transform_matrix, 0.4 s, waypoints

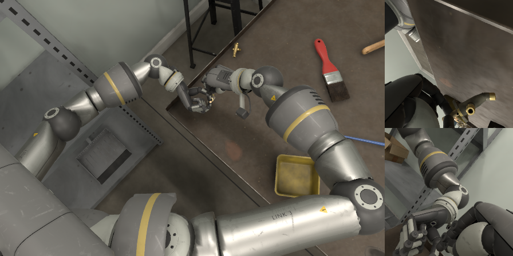R 588 -254 133, 9 33 -94, 49 81 33, 0, tips 12 44 102, 18 36 103, 5 44 105, -9 36 47, -18 35 43. L 582 -254 68, -8 -99 -14, 87 -14 47, 0, tips 12 -34 90, 16 -45 91, 5 -37 53, -8 -36 47, -19 -35 43. Camera 240 -333 875, 30 17 -94, -1 -98 -18
right matrix: -0.870 0.485 0.090 0.588 0.486 0.809 0.330 -0.254 0.087 0.331 -0.940 0.133; gripper: 0.000; thumb: 0.012 0.044 0.102; index: 0.018 0.036 0.103; middle: 0.005 0.044 0.105; ring: -0.009 0.036 0.047; little: -0.018 0.035 0.043
left matrix: 0.478 0.875 -0.079 0.582 0.084 -0.135 -0.987 -0.254 -0.874 0.465 -0.138 0.068; gripper: 0.000; thumb: 0.012 -0.034 0.090; index: 0.016 -0.045 0.091; middle: 0.005 -0.037 0.053; ring: -0.008 -0.036 0.047; little: -0.019 -0.035 0.043

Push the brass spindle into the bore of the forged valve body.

right matrix: -0.870 0.484 0.092 0.587 0.485 0.810 0.330 -0.254 0.085 0.332 -0.939 0.133; thumb: 0.016 0.059 0.094; index: 0.018 0.037 0.103; middle: 0.004 0.030 0.095
left matrix: 0.478 0.874 -0.080 0.582 0.082 -0.136 -0.987 -0.254 -0.874 0.466 -0.137 0.067; thumb: 0.015 -0.050 0.078; index: 0.020 -0.028 0.078; middle: 0.005 -0.038 0.053; little: -0.018 -0.035 0.043
